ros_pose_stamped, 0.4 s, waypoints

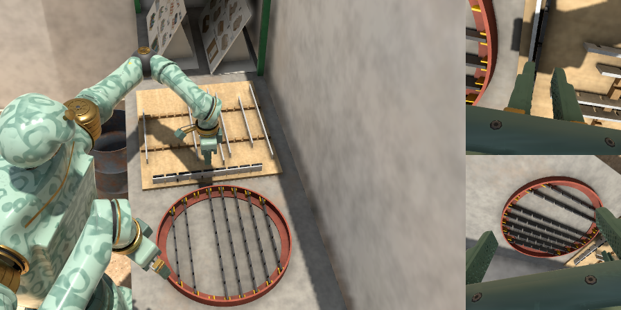R 370 -129 311, 10 26 -96, -89 45 3, 110. L 396 371 85, 0 -1 -100, -31 95 -1, 20. Base. Camera 612 -595 1176, -9 67 -74, 98 17 3
right_pose: {position: {x: 0.3698, y: -0.1291, z: 0.3111}, orientation: {x: -0.518, y: 0.844, z: 0.087, w: 0.110}}
right_gripper: {position: 0.1100}
left_pose: {position: {x: 0.3956, y: 0.3713, z: 0.0854}, orientation: {x: 0.159, y: -0.987, z: 0.003, w: 0.001}}
left_gripper: {position: 0.0198}
base: {forward: 0.0000, left: 0.0000, turn_left: 0.000}

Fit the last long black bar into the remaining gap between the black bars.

right_pose: {position: {x: 0.3697, y: -0.1291, z: 0.3112}, orientation: {x: -0.518, y: 0.844, z: 0.087, w: 0.110}}
left_pose: {position: {x: 0.3961, y: 0.3796, z: 0.0649}, orientation: {x: 0.176, y: -0.984, z: 0.001, w: -0.003}}
base: {forward: -0.0001, left: 0.0000, turn_left: 0.000}
